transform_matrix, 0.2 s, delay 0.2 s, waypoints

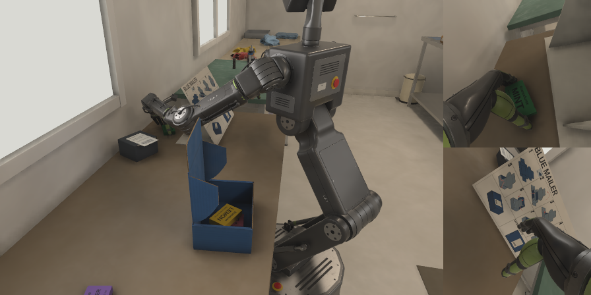R 374 -48 963, 21 -14 -97, 55 84 0, 96, tips 15 -13 123, 21 106 124, 4 106 125, -13 107 121, -28 103 103. L 600 261 817, -11 -29 -95, -88 47 -5, 96, tips 15 13 123, 21 -104 125, 4 -106 125, -12 -107 121, -29 -104 102. Base. Camera -664 1045 1435, 67 -60 -44, -67 -74 0
right matrix: -0.810 0.548 0.207 0.374 0.530 0.837 -0.141 -0.048 -0.251 -0.004 -0.968 0.963; gripper: 0.096; thumb: 0.015 -0.013 0.123; index: 0.021 0.106 0.124; middle: 0.004 0.106 0.125; ring: -0.013 0.107 0.121; little: -0.028 0.103 0.103
left matrix: -0.458 -0.882 -0.106 0.600 -0.833 0.468 -0.294 0.261 0.310 -0.046 -0.950 0.817; gripper: 0.096; thumb: 0.015 0.013 0.123; index: 0.021 -0.104 0.125; middle: 0.004 -0.106 0.125; ring: -0.012 -0.107 0.121; little: -0.029 -0.104 0.102
base: 0.000 0.000 0.000

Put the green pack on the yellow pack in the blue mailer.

right matrix: -0.811 0.548 0.206 0.374 0.531 0.836 -0.135 -0.048 -0.246 0.000 -0.969 0.963; thumb: 0.016 -0.013 0.123; ring: -0.013 0.106 0.121; little: -0.028 0.102 0.103
left matrix: -0.455 -0.885 -0.102 0.600 -0.832 0.463 -0.307 0.261 0.318 -0.055 -0.946 0.815; gripper: 0.078; thumb: 0.015 0.000 0.124; index: 0.021 -0.092 0.126; middle: 0.004 -0.093 0.125; ring: -0.012 -0.093 0.122; little: -0.027 -0.095 0.107
